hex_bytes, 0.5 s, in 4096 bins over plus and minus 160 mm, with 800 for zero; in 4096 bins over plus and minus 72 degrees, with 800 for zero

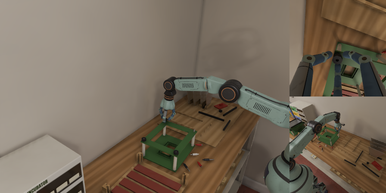R 149 783 1292, -7 100 5, 66 9 -74, 33, tips 0 -25 147, 21 12 147, -22 12 147. Base. Camera 1739, 1 44 90, 100 -2 0

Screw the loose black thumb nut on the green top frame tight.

800800800800800800DAB80084B8007C27D780184A7D3801800800800
